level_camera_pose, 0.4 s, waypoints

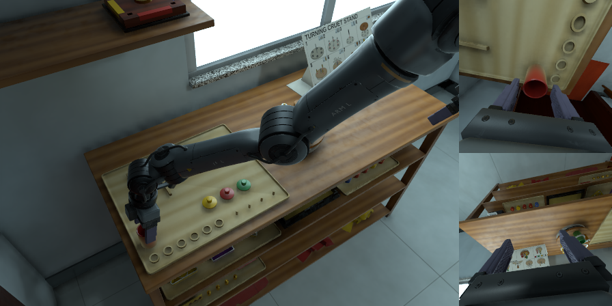R 631 651 767, -23 91 35, -84 0 -54, 94. L -238 841 497, -14 99 -9, 55 0 -83, 64. Base. Camera 923, 0 73 68, 100 0 0
R658663442477591535416500446094 L441710374486599491555500417064 B500500500

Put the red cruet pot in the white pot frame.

L441713374486599491555500417042
